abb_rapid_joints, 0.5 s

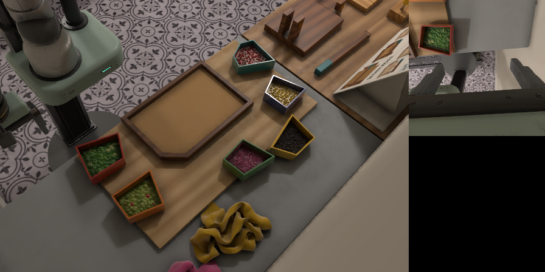R joints 32 9 -1 94 0 77 -33, 423 -253 1143, 0 0 -100, 0 -100 0, 110. Torso joints 493. Base. Camera 943 -255 1845, -34 37 -87, 70 72 3
MoveAbsJ [32.3,9.3,-1.1,93.9,0.2,76.8,-33.4], vmax, fine, tool0;
g_MoveTo 110.0;
Set_torso [493.1];
Set_base [0.0,0.0,0.0];

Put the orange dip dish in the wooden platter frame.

Set_base [0.0,113.6,0.0];
